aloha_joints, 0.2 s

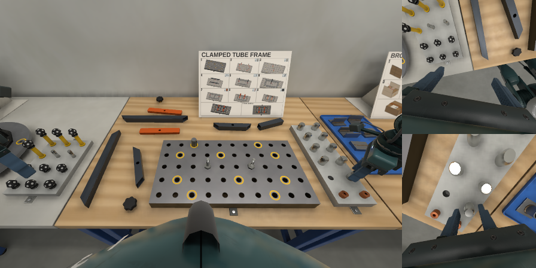R joints 69 86 -83 97 -93 77 -34, 380 -499 907, 0 1 -100, 70 -71 -1, 42. L joints 92 94 -79 119 -84 101 0, 320 431 1054, 0 0 -100, -44 -90 0, 110. Torso joints 422. Base. Head 0 45. Camera 111 0 1352, 71 0 -71, 0 -100 0
[1.607, 1.646, -1.380, 2.078, -1.459, 1.770, -0.007, 1.00, 1.212, 1.498, -1.447, 1.685, -1.615, 1.342, -0.587, 0.38, 0.422, 0.000, 0.000, 0.000, 0.000, 0.785]

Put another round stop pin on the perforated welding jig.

[1.606, 1.646, -1.380, 2.078, -1.459, 1.770, -0.007, 1.00, 1.190, 1.490, -1.460, 1.677, -1.623, 1.308, -0.585, 0.38, 0.422, 0.000, 0.000, 0.000, -0.002, 0.785]
